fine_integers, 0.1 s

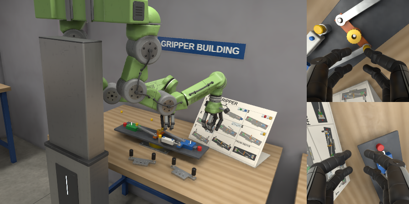R 427 -399 1010, 0 1 -100, -94 34 0, 23, tips 19 -19 147, 18 19 147, -18 19 147, -18 -19 146. L 397 -151 957, 0 0 -100, 69 72 1, 22, tips 19 18 145, 18 -20 147, -18 -19 146, -18 19 146. Base. Camera -730 -773 1534, 80 51 -32, 55 -84 4
42745,-39853,100977,-17964,25730,61,2260,1875,-1931,14667,1842,1929,14698,-1842,1880,14657,-1842,-1890,14642,39662,-15145,95722,11718,29124,91,2219,1880,1849,14540,1843,-1970,14664,-1842,-1865,14619,-1842,1858,14624,0,0,0

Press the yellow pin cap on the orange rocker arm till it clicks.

42797,-39904,100936,-17963,25729,70,2307,1876,-1944,14662,1842,1938,14693,-1842,1860,14685,-1842,-1897,14637,39687,-14939,94976,11755,29155,15,2293,1856,1958,14614,1842,-2008,14647,-1842,-1842,14610,-1842,1835,14615,0,-1,1
